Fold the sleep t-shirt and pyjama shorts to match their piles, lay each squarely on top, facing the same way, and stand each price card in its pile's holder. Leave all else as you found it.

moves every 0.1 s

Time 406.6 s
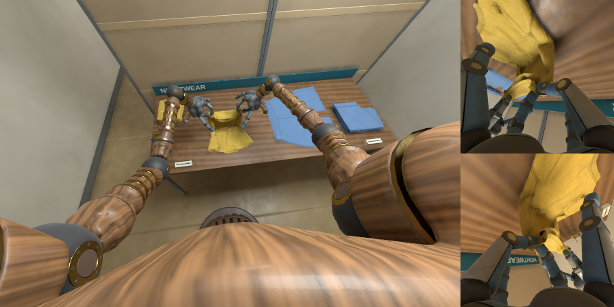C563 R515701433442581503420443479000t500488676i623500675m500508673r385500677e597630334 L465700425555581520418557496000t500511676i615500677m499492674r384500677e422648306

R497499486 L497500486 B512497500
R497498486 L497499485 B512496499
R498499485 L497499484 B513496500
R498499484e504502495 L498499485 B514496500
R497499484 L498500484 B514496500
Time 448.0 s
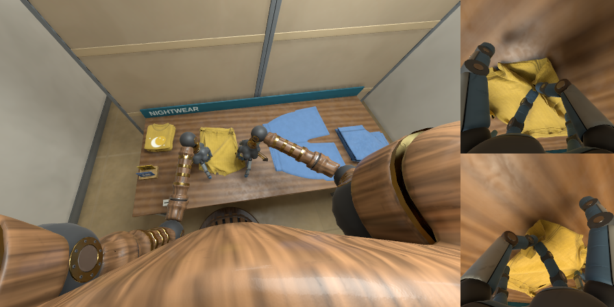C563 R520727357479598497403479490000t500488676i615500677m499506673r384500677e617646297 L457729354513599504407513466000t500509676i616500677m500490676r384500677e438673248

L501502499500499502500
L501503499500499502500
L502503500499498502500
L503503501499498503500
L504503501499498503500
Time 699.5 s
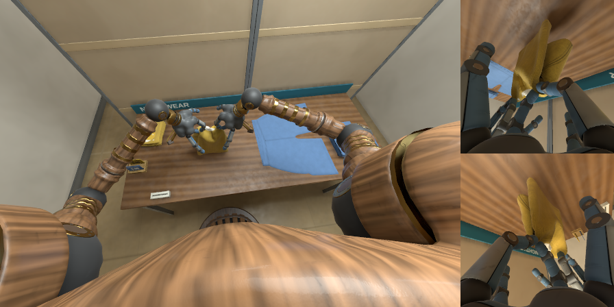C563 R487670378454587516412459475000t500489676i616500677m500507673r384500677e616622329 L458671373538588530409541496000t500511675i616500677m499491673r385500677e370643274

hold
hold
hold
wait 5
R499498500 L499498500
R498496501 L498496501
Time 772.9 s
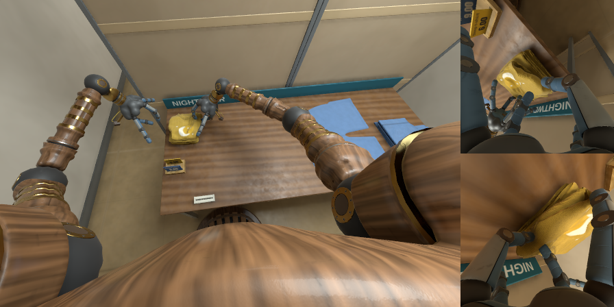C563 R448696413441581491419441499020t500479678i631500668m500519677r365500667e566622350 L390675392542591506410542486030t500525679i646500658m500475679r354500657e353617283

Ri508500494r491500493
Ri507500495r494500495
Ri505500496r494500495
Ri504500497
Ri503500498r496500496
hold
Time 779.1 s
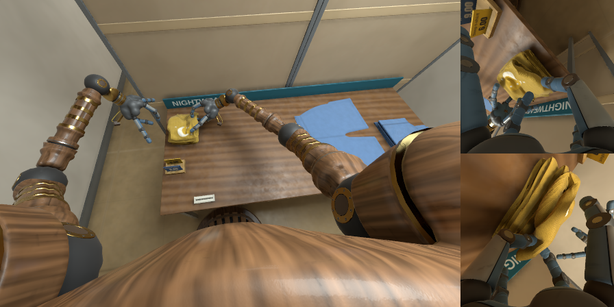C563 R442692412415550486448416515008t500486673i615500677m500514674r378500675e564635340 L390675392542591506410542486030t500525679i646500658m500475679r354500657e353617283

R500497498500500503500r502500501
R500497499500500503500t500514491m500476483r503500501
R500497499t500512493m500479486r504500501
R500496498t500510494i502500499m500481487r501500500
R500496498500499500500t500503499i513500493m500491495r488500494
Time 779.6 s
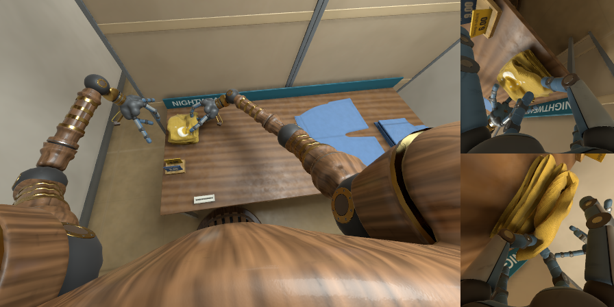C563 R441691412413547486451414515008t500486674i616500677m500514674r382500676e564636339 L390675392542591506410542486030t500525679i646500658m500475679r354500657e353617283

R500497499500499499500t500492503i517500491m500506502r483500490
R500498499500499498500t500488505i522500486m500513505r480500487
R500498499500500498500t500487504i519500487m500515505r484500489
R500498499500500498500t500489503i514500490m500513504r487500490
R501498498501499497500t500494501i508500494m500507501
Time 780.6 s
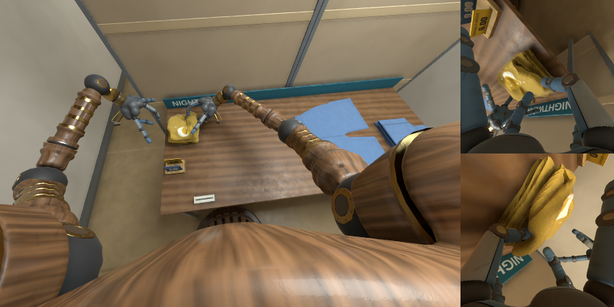C563 R441690412419556484442420513044t500468679i646500658m500532679r354500658e564632343 L390675392542591506410542486030t500525679i646500658m500475679r354500657e353617283

R501499499501499494500e496487511
R501499499501499492500t500499500m500501500
R501499500501499490500
R501500499502499490500
R501501499502499489500t500499500m500502500
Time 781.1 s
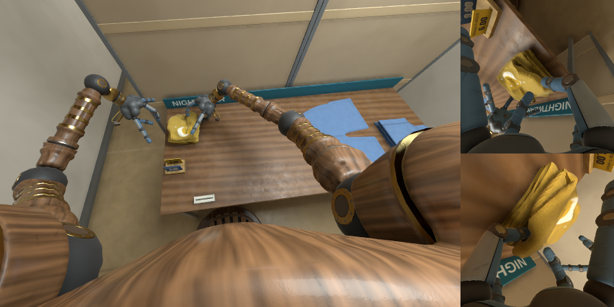C563 R441691412429569484430429510047t500467679i646500658m500533679r354500658e563625348 L390675392542591506410542486030t500525679i646500658m500475679r354500657e353617283

R501501499502498489500
R501500499502498489500t500497500
R502500499501498489500
R502500499501498490500t500498500m500501500
R502501499501499491500
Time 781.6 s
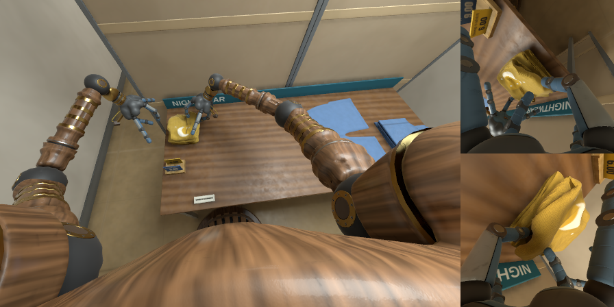C563 R442693412445582484417445506051t500464679i646500658m500535679r354500658e557617353 L390675392542591506410542486030t500525679i646500658m500475679r354500657e353617283

R503500500501499492500
R503501499501498492500
R503501499501498492500m500501500
R504500499501499492500
R505500500501499493500e485488505
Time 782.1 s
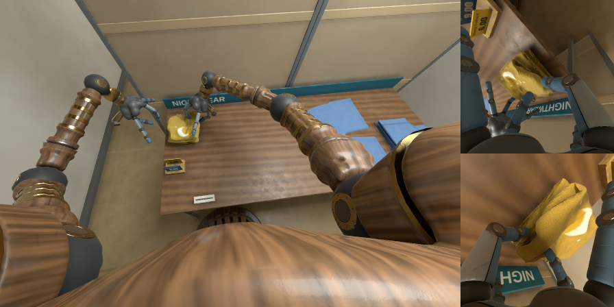C563 R443694412458590484409458503052t500464679i646500658m500536679r354500658e552611356 L390675392542591506410542486030t500525679i646500658m500475679r354500657e353617283

R505500500501498493500e484487505
R505500499501498493500t500499500m500501500
R505500500500499494500
R505500500500499495500t500498500m500502500
R504500499501498495500t500498500
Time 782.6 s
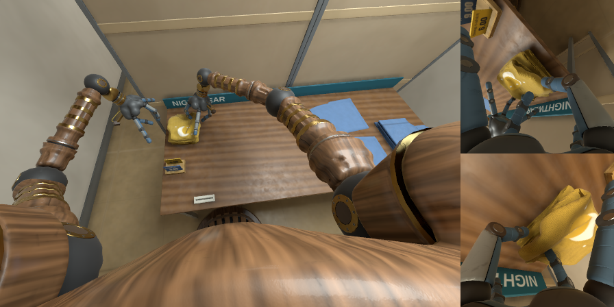C563 R446695413470594484405469500055t500463679i646500658m500538679r354500658e547606358 L390674392542591506410542486030t500525679i646500658m500475679r354500657e353617283

R505500499501498495500t500497500m501503500
R505499500500499495500t500498500
R505499500500499495500t500498500m501503499
R505500499500499495500
R506500499500499496500t500498500m500502499
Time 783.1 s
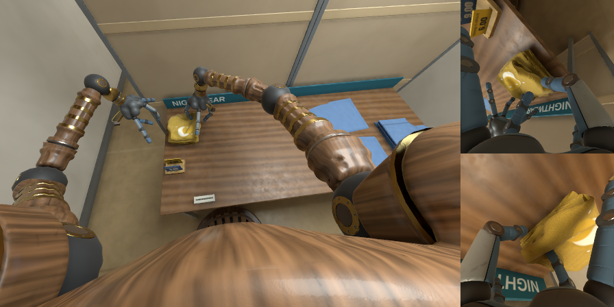C563 R448695413479596484402478497064t500460679i646500658m501543679r354500658e542603359 L390674392542591506410542486030t500525679i646500658m500475679r354500657e353617283

R506499500500498496500t500498500
R505499500
R503499499m499497500
R502499498500500499500
Rm499496500
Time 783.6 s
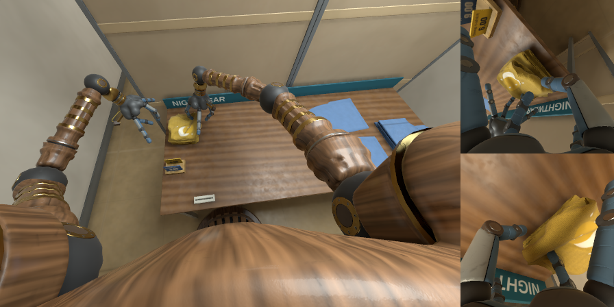C563 R450695414483597483402482496068t500458679i646500658m500546679r354500658e540602359 L390674392542591506410542486030t500525679i646500658m500475679r354500657e353617283

Rm499495500
hold
R502495499m499495499
R503488499
R504482499m500496499
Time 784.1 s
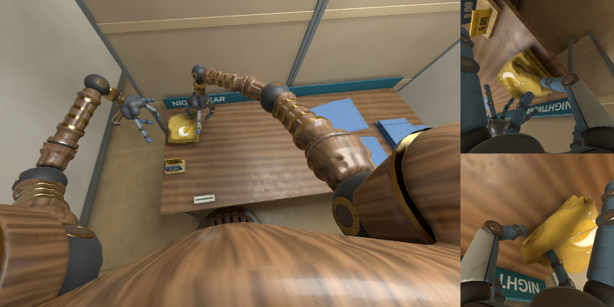C563 R450693414483597483402482496064t500458679i646500658m500542679r354500658e541601360 L390675392542591506410542486030t500525679i646500658m500475679r354500657e353617283

R504479499
R506477499501499503500m501500500e511491505
R509477499501499506500m500502500
R514478499502499510500
R518480498502499513500
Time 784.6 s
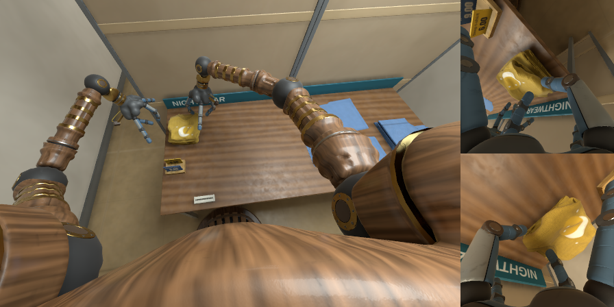C563 R454681414475596486404474494064t500458679i646500658m500541679r354500658e555600361 L390675392542591506410542486030t500525679i646500658m500475679r354500657e353617283

R523480497503498514500
R525482495503498515500
R526487494502498514500e544517487
R526491494501499512500e537516486
R523494495501499510500e530515485
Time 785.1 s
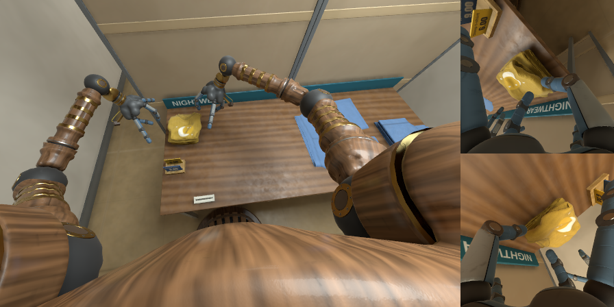C563 R465673412453587490413452489064t500458679i646500658m500542679r354500658e582608355 L390675392542591506410542486030t500525679i646500658m500475679r354500657e352617283

R520496496501499508500 L501499499
R516498496501499506500
R513499496501499505500
R508499498
hold
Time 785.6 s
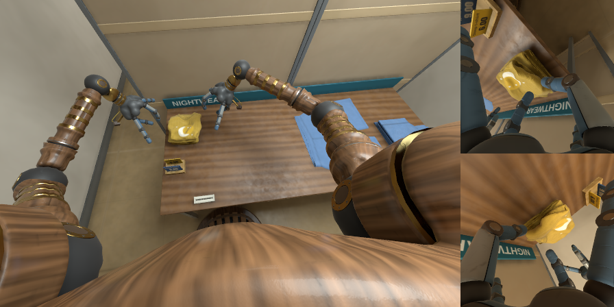C563 R473672411443582491419443487064t500458679i646500658m500542679r354500658e592614349 L390675392542591506410542486030t500525679i646500658m500475679r354500657e352617283

hold
hold
hold
B500499500
B500496500
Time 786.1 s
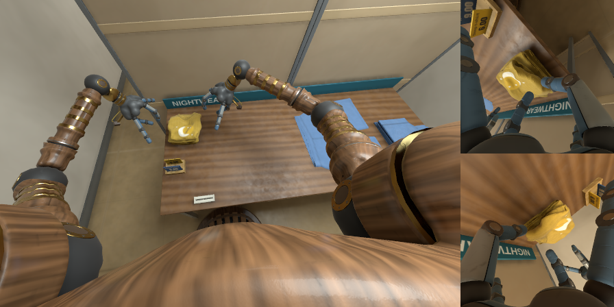C563 R473672410444582491419443487064t500458679i646500658m500542679r354500658e592614349 L390675392542591506410542486030t500525679i646500658m500475679r354500657e353617283

B500490500
B500483500
B500477500
B500472500
B500467500
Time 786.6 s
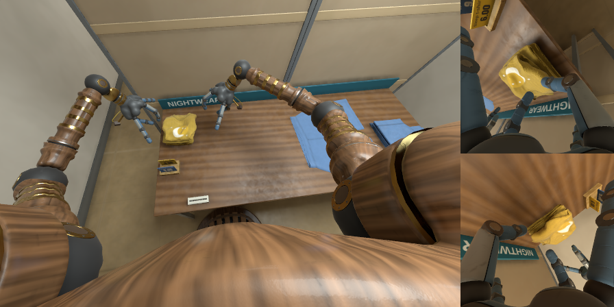C563 R473672411444582491419443487064t500458679i646500658m500542679r354500658e593614349 L390675392542591506410542486030t500525679i646500658m500475679r354500657e353617284

B500462501
B500458501
B500453500
B500449500
B501445500
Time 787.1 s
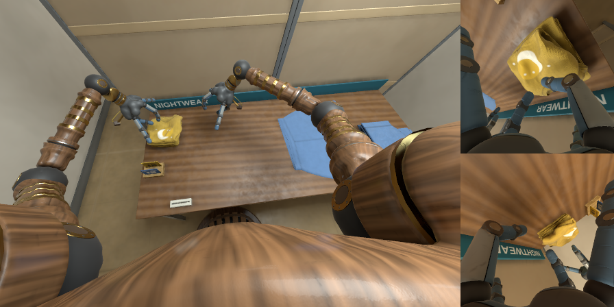C563 R473672411444582491419443487064t500458679i646500658m500542679r354500658e593614349 L390675392542591506410542486030t500525679i646500658m500475679r354500657e353617283

B501441500
B500437500
B500435500
B500433500
B500431500
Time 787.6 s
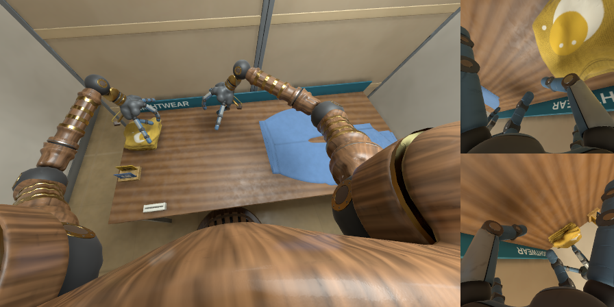C563 R473672411444582491419443487064t500458679i646500658m500542679r354500658e592614349 L390675392542591506410542486030t500525679i646500658m500475679r354500657e353617283

B500429500
B500428500
B500428500
B500428500
B500428500
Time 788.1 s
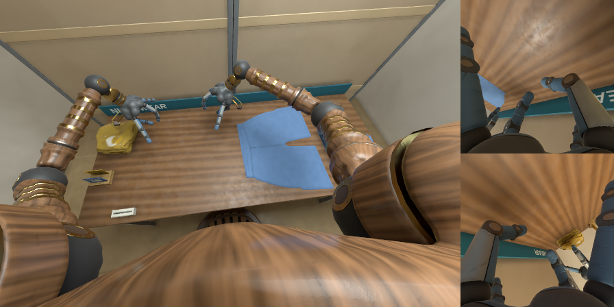C563 R473672410444582491419443487064t500458679i646500658m500542679r354500658e592614349 L390675392542591506410542486030t500525679i646500658m500475679r354500657e352617283

B500429500
B500430500
B500432500
B501434501
B501437500
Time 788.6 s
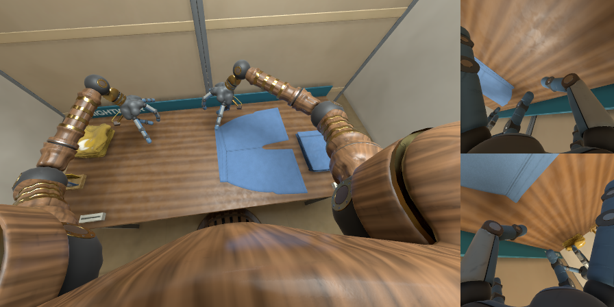C563 R472672411443582491419443487064t500458679i646500658m500542679r354500658e592614349 L390675392542591506410542486030t500525679i646500658m500475679r354500657e352617283

B500439500
B500443500
B500447500
B500451500
B500455500
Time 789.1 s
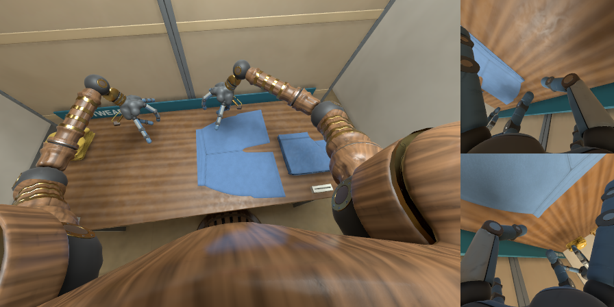C563 R472672410443582491419443487064t500458679i646500658m500542679r354500658e591614349 L390675392541591506410542486030t500525679i646500658m500475679r354500657e352617283

B500460500
B500465500
B500470500
B500476500
B500482500
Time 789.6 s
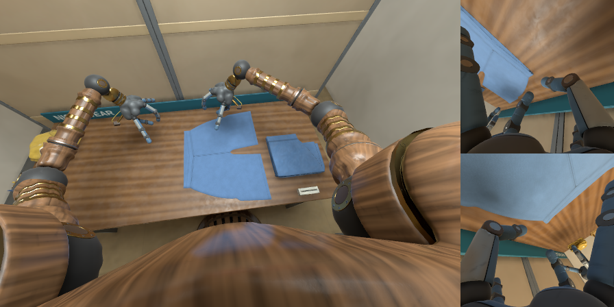C563 R472672410443582491419443487064t500458679i646500658m500542679r354500658e591614348 L389675392541591506410542486030t500525679i646500658m500475679r354500657e352617283

B500487500
B500492500
hold
hold
hold
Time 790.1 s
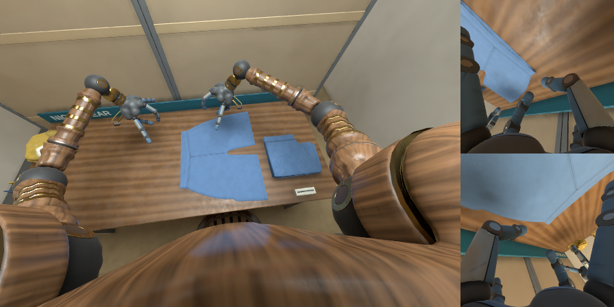C563 R472672410443582491419443487064t500458679i646500658m500542679r354500658e592614349 L390675392542591506410542486030t500525679i646500658m500475679r354500657e352617283

hold
hold
hold
R504500500499502499500 L503499499499498501500
R506500501499503498500 L505500499499496501500t500501500m500499500
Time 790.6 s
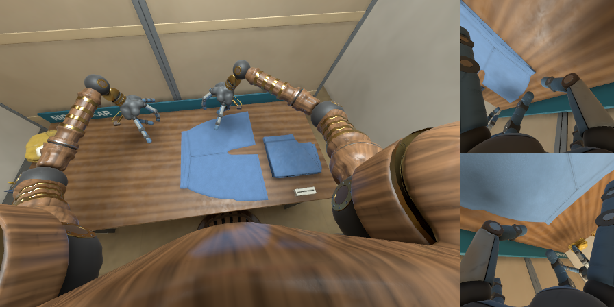C563 R473672411444582491418443488064t500458679i646500658m500542679r354500658e592614349 L390675392541591506410542485030t500525679i646500658m500475679r354500657e352617283

R507500502499504498500 L506500499499496501500
R508500502498505498500 L506500499498496501500
R509501502498505498500 L506501499498495501500
R509501503498505498500 L507501499498494501500
R510501503497506497500t500504499i499500501m500494499r501500501 L508501499498493502500
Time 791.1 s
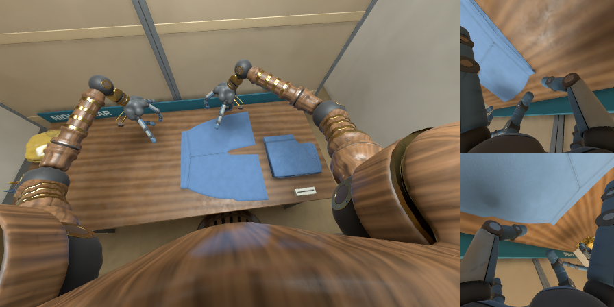C563 R477673413447584493416446498064t500458679i646500658m500542679r354500658e594613348 L393676392539592507412539475031t500526679i646500658m500475679r354500657e353618283

R512502504497507496500t500502500i500500499m500499500r500500499 L509502500497492502500t500501500m500499500
R513502505497508496500t500505499i499500501m500493498r502500501 L510503500497492502500
R514502505497509496500t500500501i501500499m500501501r499500499 L510503499497491502500t500501500m500498500
R515503506496510495500e501493503 L511503499496490503500t500501500m500499500
R516504506496511495500m500502501e500492504 L511503500496489503500t500501500m500499500
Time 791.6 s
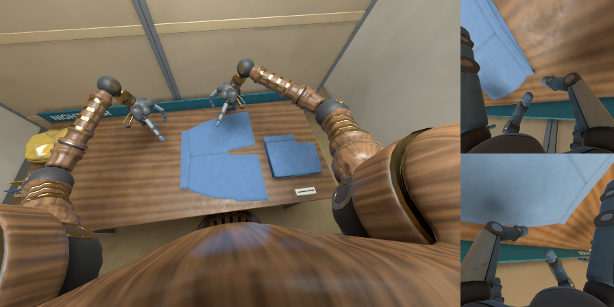C563 R484675416453588495413454515058t500461679i645500658m500539679r354500657e595611349 L397678393533594507416533458034t500527679i646500658m500473679r354500657e355620285

R518505507495512494500 L512503500496488503500m500499500
R519506506495512494500t500501500m500499500 L513505500495487503500t500501500m500498500
R518506507495513493500i503500497 L513506500495486503500t500501500e506500512
R519506508494514493500t500502500i502500498m500498500 L513506500495485504500t500502500m500498500
R520507508494514493500t500504498i501500499m500495498r501500501 L513506500494485504500
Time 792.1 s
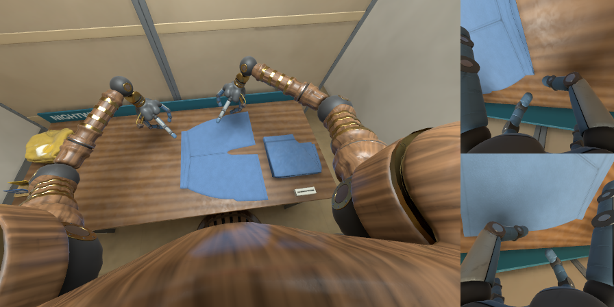C563 R494679420463593496415467541057t500461679i644500660m500538679r354500657e596608350 L404681393526596506429523434037t500528679i646500658m500471679r354500657e358621288

R521507508495515493500t500502500i502500498m500498500r500500501 L514507500494485503500t500502500
R521508508495515492500t500504499i502500498m500495499r501500501e495493505 L514507500495484504500m500499500
R521508508496516493500t500500501i503500497m500500501r500501500e496493505 L514507500496484504500
R520509507497516493500t500504498i502500498m500495498r501500501 L513508501497484504500
R521510507498516493500t500499500i504500497m500501500r498500498 L512509501497484504500t500501500m500499500
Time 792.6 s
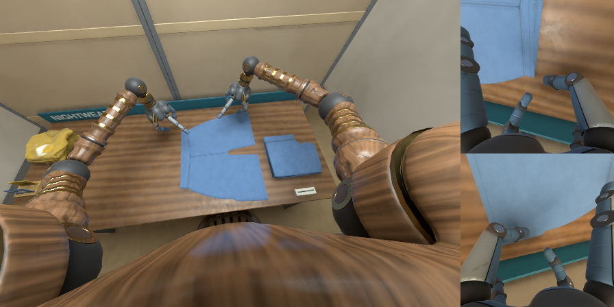C563 R506684425474597497428483567049t500465678i642500661m500534678r356500660e596606351 L410686394517598504451512413041t500530679i646500658m500470679r354500657e363624292

R519510506499516494500i505500496m500501501 L512508500498484504500
R519510506499516494500t500497501i504500497m500503501 L511508500498484504500
R517510506499515494500t500503499i500500499m500496498r499500499 L511509500498485503500
R516509506499514494500t500501501i500500499m500499501r498500498 L510509501498486503500t500501500m500499500e510502509
R515509505499513494500t500503499i499500500m500495498 L508508500498487503500
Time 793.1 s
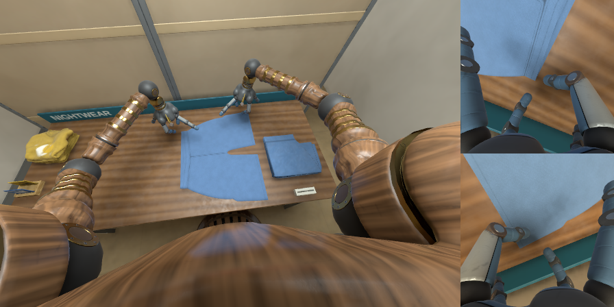C563 R516690429485599500450492586047t500466678i644500658m500533677r357500660e595607351 L416692395510599503479505402042t500531679i646500658m500469679r354500657e369627296

R514509504499512495500t500509496i497500503m500485494r501500500e493498504 L508507500499488503500
R512509504500511496500t500500501i501500500m500502501r496500496 L507507500499489503500
R512507504500510496500t500498502i502500499m500505503r496500496 L507506500499491503500m500499500
R510507502499509496500 L506506500499492502500
R509506502499508497500r497500497 L505505500499492502500
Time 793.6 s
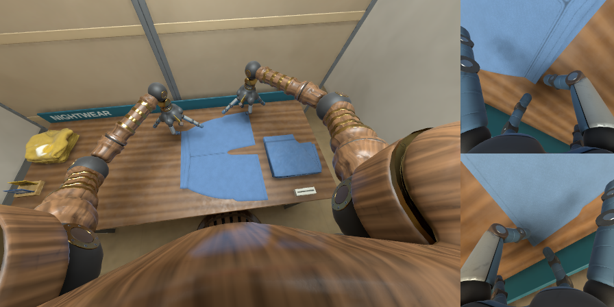C563 R523695432494600501469497595046t500467679i646500658m500533679r359500662e593606352 L419696395504600502499502400044t500532679i646500658m500468679r354500657e373629298

R508505502500507497500 L504504500499492502500
R507505502500506497500 L504504500499493502500
R506505501500505498500r494500494 L504504499499495501500
R506504501500505498500m500499500r493500494 L504504499500495501500t500501500
R505503501500505498500 L503503499500495501500
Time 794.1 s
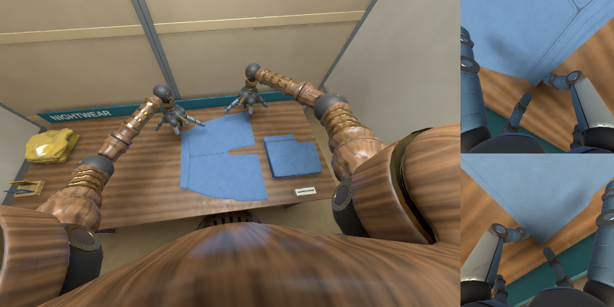C563 R527698434498600501480499598047t500467679i646500657m500533679r360500663e592607352 L421698395501600500512500401045t500532679i646500658m500468679r354500657e377631300

R504502500500504498500t500501500r497500497 L502502499500496501500
R503501500r497500497 L501501500
R501500499500501500500r497500497
L500499499500500500500
hold
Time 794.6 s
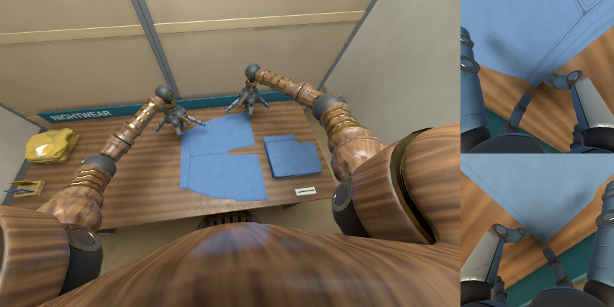C563 R528700434500600500484500599045t500468679i646500657m500532679r357500660e591608352 L422699396500600500516500401045t500533679i646500658m500468679r354500657e378631301

Rr495500496
hold
Rr498500498
L499499499
hold
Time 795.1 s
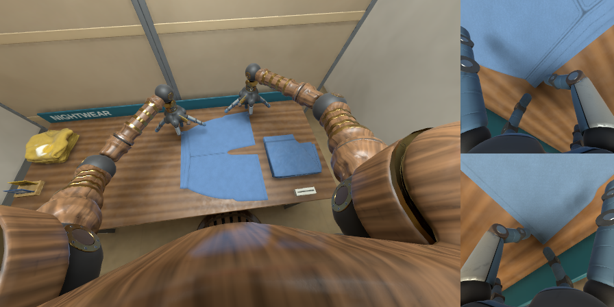C563 R528700434500600500484500599045t500468679i646500657m500532679r354500657e591608352 L422699396500600500516500401045t500533679i646500658m500468679r354500657e378631301

hold
hold
R501500499 L500501498
R501502500 L500503496
R502505501 L500505494
R502506501 L500506494
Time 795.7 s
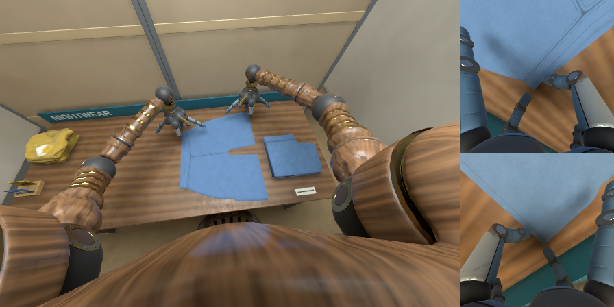C563 R529701435500600500484500599045t500468679i646500657m500532679r354500658e590608352 L422701394500600500516500401045t500533679i646500658m500468679r354500657e377632299

R502508501 L500508493499500500500e501500500
R502510501499500500500 L500510493e501500500
R502511500 L499510495
R501510499 L500511497
R501509499 L500510498
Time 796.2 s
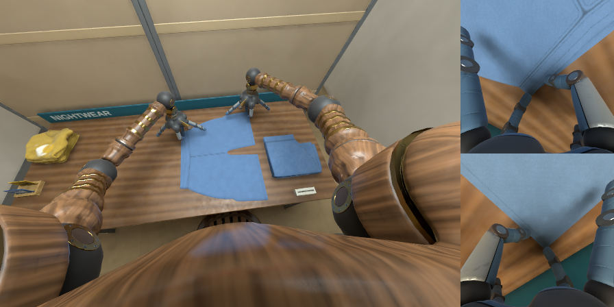C563 R530708435500600499484501599045t500468679i646500657m500532679r354500658e588610352 L422707392500600499516499401045t500533679i646500658m500468679r354500657e378634297

R501507499e492500503 L500508499
R500505499 L500505499
R500503499 L500503499
L500501499
L500500499
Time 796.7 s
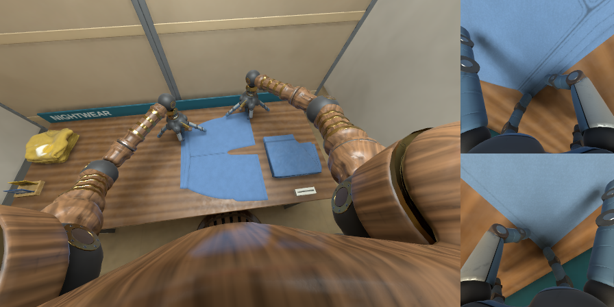C563 R530710435500600499484501599045t500468679i646500657m500532679r354500658e587611352 L421710392500600499516499401045t500533679i646500658m500468679r354500657e379635297

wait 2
R500500499 L500500499
R500502499 L500502499
R500504499 L500504499
R500504498 L501505499
R500504498 L501504499
